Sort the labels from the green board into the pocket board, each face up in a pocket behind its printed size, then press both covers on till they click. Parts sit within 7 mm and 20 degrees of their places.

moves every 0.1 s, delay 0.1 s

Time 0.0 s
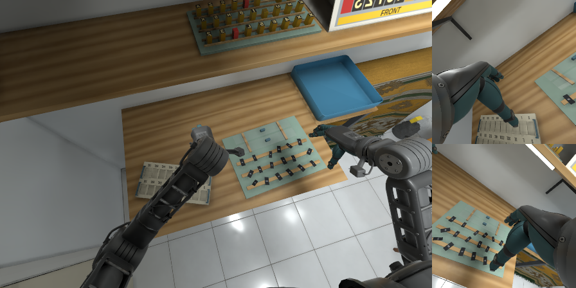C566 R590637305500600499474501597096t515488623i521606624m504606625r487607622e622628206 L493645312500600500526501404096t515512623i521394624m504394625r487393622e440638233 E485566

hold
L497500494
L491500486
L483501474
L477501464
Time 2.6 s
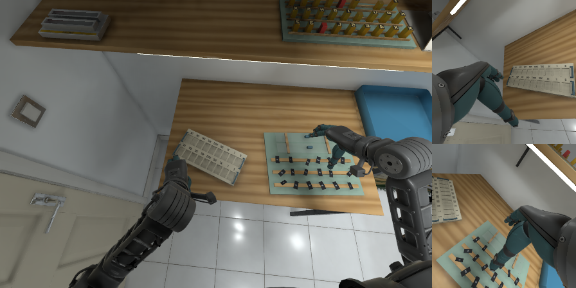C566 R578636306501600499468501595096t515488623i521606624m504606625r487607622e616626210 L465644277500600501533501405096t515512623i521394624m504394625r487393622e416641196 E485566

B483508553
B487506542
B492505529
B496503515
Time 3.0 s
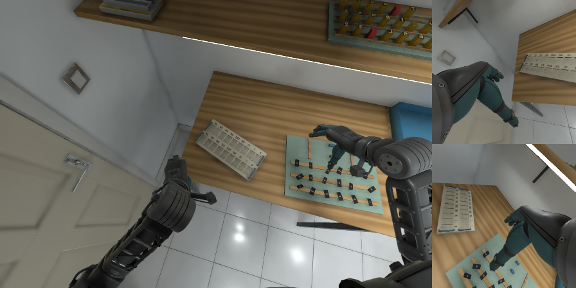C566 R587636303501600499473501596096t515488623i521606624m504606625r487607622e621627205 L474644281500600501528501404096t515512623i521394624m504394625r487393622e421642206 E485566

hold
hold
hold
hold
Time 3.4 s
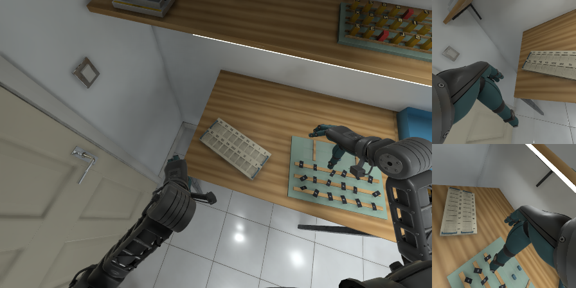C566 R588633304501600499474501596096t515488623i521606624m504606625r487607622e621623205 L474641283500600501527501404096t515512623i521394624m504394625r487393622e420639208 E485566

hold
R500501500 L500501500
R500506500e500506500 L500506500e500506500
R500514500e500514500 L500514500e500514500
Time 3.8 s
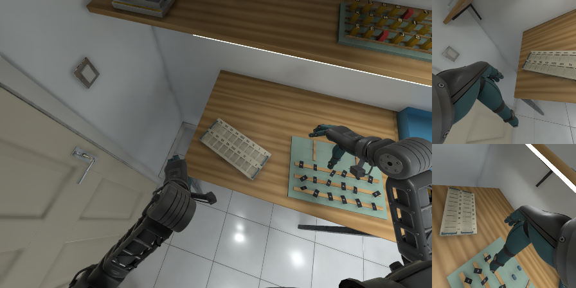C566 R588633304500600499473501596096t515488623i521606624m504606625r487607622e621624205 L474642283500600501527501404096t515512623i521394624m504394625r487393622e420640207 E485566

R500521500e500520499 L500521500e500520499
R500525500e499521498 L500525500e499521497
R500524500e499521498 L500524500e499521498
R500522500e499521499 L500521500e499521499
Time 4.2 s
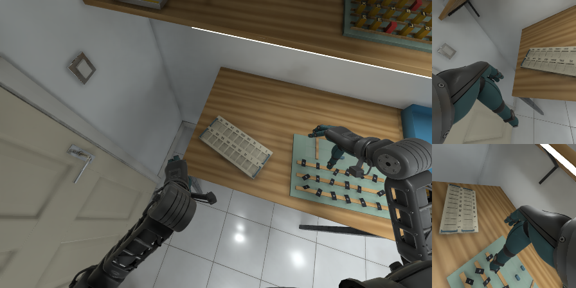C567 R588638305500600499474501597096t515488623i521606624m504606625r487607622e620627204 L474646284500600501526501403096t515512623i521394624m504394625r487393622e420643209 E485566

R500518500e500520501 L500518500e500520501
R500512500e502518504 L500512500e501518504
L500504500
hold
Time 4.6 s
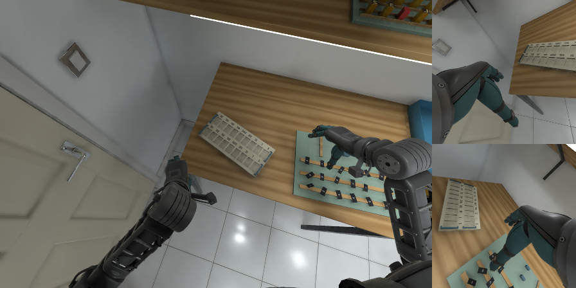C566 R583637304500600499474501597096t515488623i521606624m504606625r487607622e615627205 L469645283500600501526501403096t515512623i521394624m504394625r487393622e414643209 E485566

R500499500
hold
hold
Rm500499500
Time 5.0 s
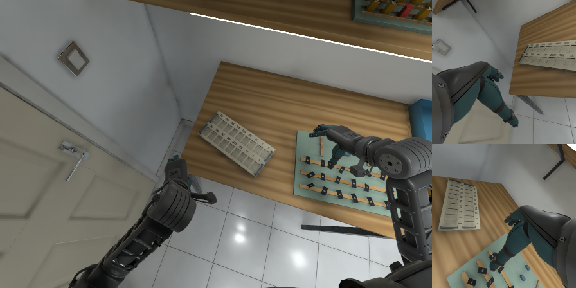C566 R583635304500600499474501597096t515488623i521606624m504606625r487607622e615626205 L469643284500600501526501403096t515512623i521394624m504394625r487393622e414641209 E485566

Ri498500500m500488501r500494501
Ri496500500m500457488r500467498
Ri495500500m502442464r502438474
Rm502457455r502445453
Ri498500500m502481466r504471450
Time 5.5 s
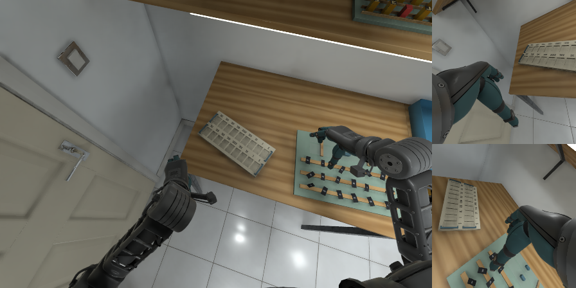C566 R583635304500600499474501597081t515488623i517606624m504563612r486569618e615626204 L469643283500600501526501403096t515512623i521394624m504394625r487393622e414641209 E485566

Rr501494470
Rm500498493
Rm500499495r500500496
R503502501499500500500t500510501i500490501
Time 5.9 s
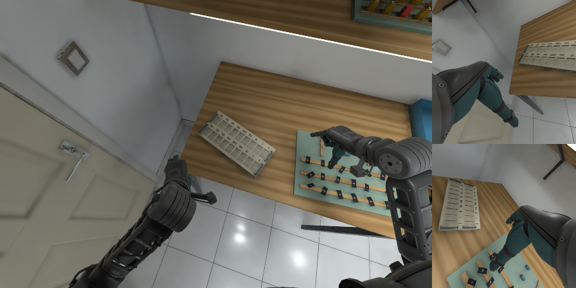C566 R583635304500600499474501597072t515488623i515605624m506544577r490540567e615626204 L469643283500600501526501403096t515512623i521394624m504394625r487393622e414641209 E485566

R509505504497500499500t500512501i500489501
R517510508496499499500t500513501i500487500
R524518511496499499500t500510497i499487490
R528527512495499498500t500511490i500486484
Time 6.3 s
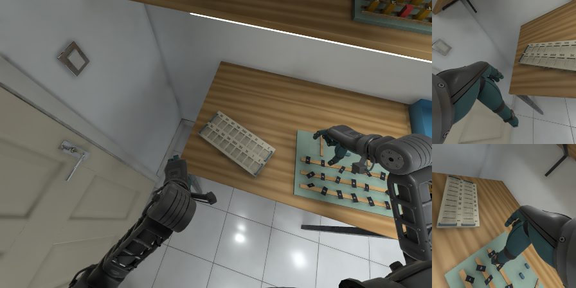C566 R588638306501600495474505596051t515501624i515591625m506543574r490540566e617624207 L469643284500600501526501403096t515512623i521394624m504394625r487393622e414641209 E485566

R531535513495499498500t501513483i501489484
R533540514496499498500i501497493
R532543513496499499500t500504492i501498498
R528545512496499499500t499501500i500499499
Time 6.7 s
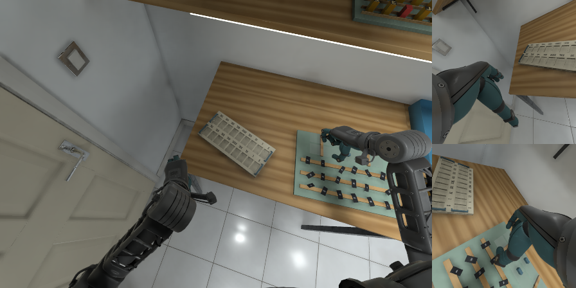C566 R600651311503599489473512595031t517515610i516578608m506543574r490540566e618624208 L469643284500600501526501403096t515512623i521394624m504394625r487393622e414641209 E485566

R525544511496500498500t500506500i501493497m500500498r500500498
R520541509496500498500t500503499i500498499m501500500r500499500
R515535507496500498500t500507497i500495499m500500498r500500498
R510526505496500498500t500498499i499504501m500500501r500500501
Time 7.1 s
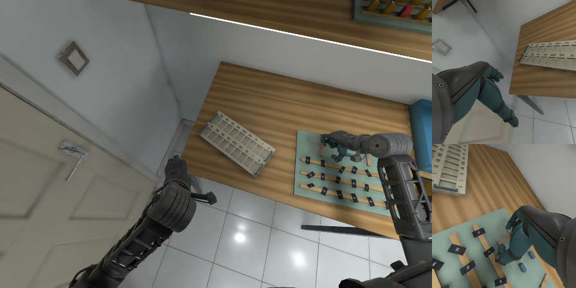C566 R611670315505598482472519594024t516519608i517573606m506543573r490540565e619624212 L469643283500600501526501403096t515512623i521394624m504394625r487393622e414641209 E485566

R506518503495500498500
R503510501496500498500
R501504500t500498500
R500501500
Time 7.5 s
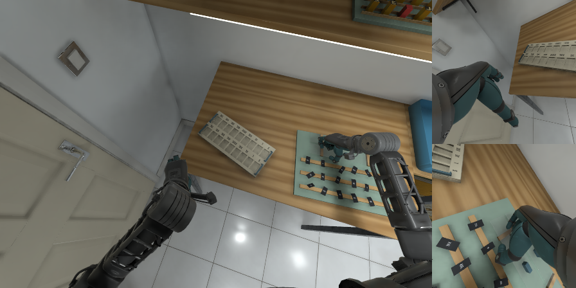C566 R614679316508597475472526593027t516518607i516577607m506543574r490540566e619624217 L469643284500600501526501403096t515512623i521394624m504394625r487393622e414641209 E485566

hold
hold
R507496501504502502500
R516492502507505503500
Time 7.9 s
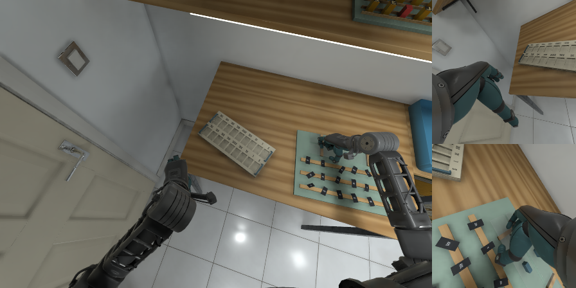C566 R615678316507597477473524593028t516517607i516577607m506543574r490540566e619624216 L469643284500600501526501403096t515512623i521394624m504394625r487393622e414641209 E485566

R529493504508509502500
R538496506509512501500
R539498507509513501500
R534499505509512501500
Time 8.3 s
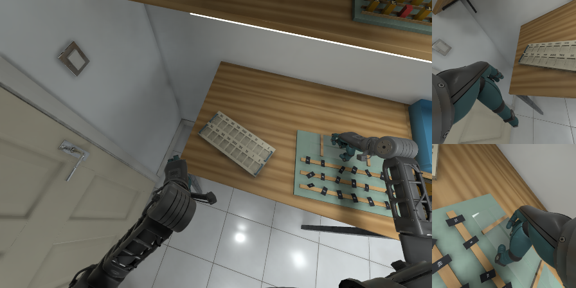C566 R627676318502599488486513598028t516517607i516577607m506543574r490540566e618625213 L469643284500600501526501403096t515512623i521394624m504394625r487393622e414641209 E485566

R525499504509508501500
R516500502508505500500
R508500500505503500500
R502500500
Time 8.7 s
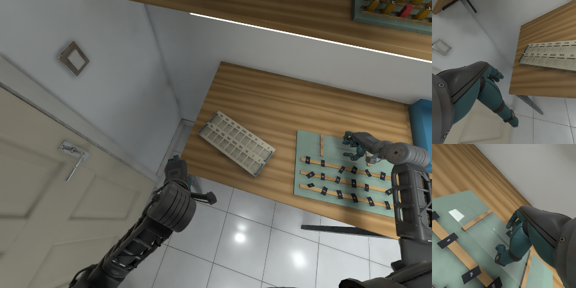C566 R637676320500600500497500600028t516517607i516577607m506543574r490540566e615627211 L469643283500600501526501403096t515512623i521394624m504394625r487393622e414641209 E485566

hold
hold
R507500498500498500500
R514500495500495500500
R524500491500493500500
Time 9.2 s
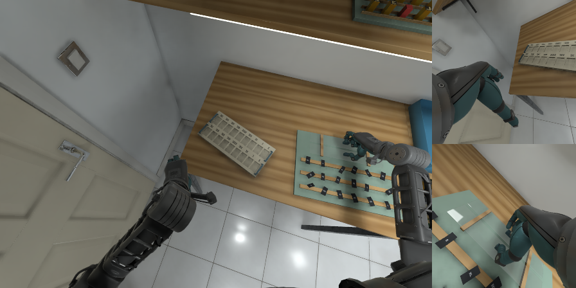C566 R639676320500600500495500600028t516517607i516577607m506543574r490540566e616626210 L469643283500600501526501403096t515512623i521394624m504394625r487393622e414641209 E485566

R530502488500491500500
R536503486500490500500
R539503485500489499500
R535504486500490499500
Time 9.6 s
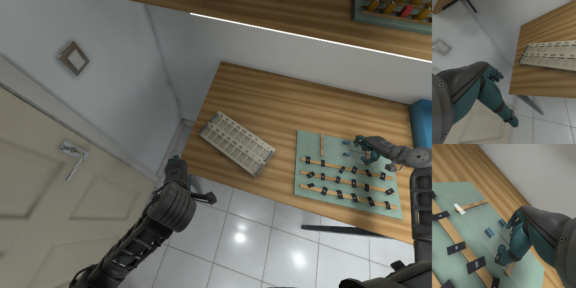C566 R650677315500600500484500599028t516517607i516577607m506543574r490540566e619623211 L469643283500600501526501403096t515512623i521394624m504394625r487393622e414641209 E485566

R527506489500492500500
R517507494500495500500
R510506497
hold
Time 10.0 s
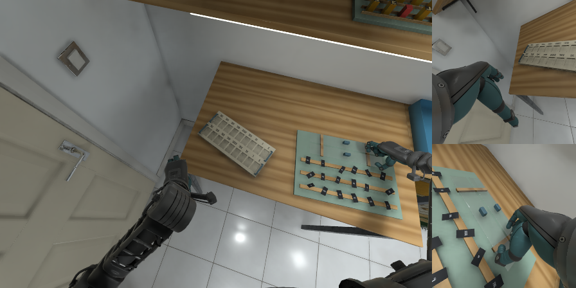C566 R662679310500600501471499596028t516517607i516577607m506543574r490540566e623620215 L469643283500600501526501403096t515512623i521394624m504394625r487393622e414641209 E485566

hold
hold
hold
R502497494495495498500
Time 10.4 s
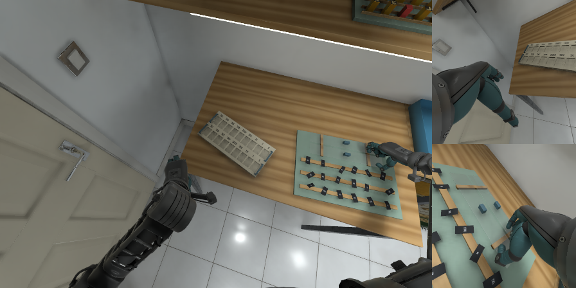C566 R663680310500600500472500596028t516517607i516577607m506543574r490540566e623620215 L469643283500600501526501403096t515512623i521394624m504394625r487393622e414641209 E485566

R505494487490491497500
R509494480489487496500
R509498476489484495500
R506501480489486495500
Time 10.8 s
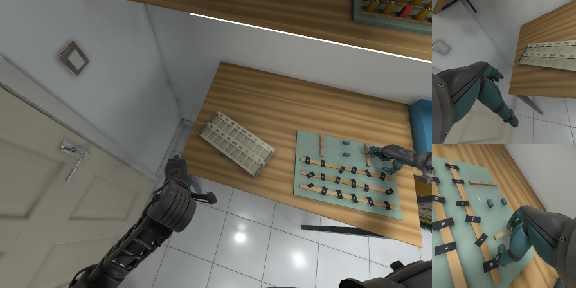C566 R666678303506599488458513590028t516517607i516577607m506543574r490540566e626616215 L469643284500600501526501403096t515512623i521394624m504394625r487393622e414641209 E485566

R504500488490491495500
R502500495494496496500
R501500498
hold
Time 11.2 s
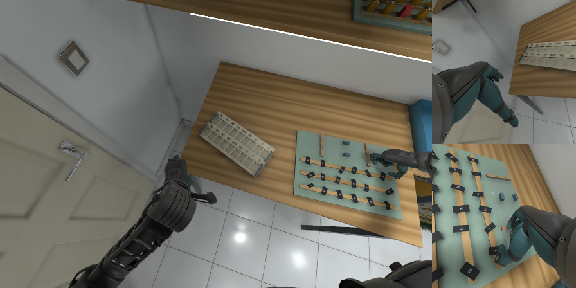C566 R667678298514596478449526582028t516517607i516577607m506543574r490540566e630611216 L469643283500600501526501403096t515512623i521394624m504394625r487393622e414641209 E485566

hold
hold
hold
R494496498502503502500
R488492495504508503500
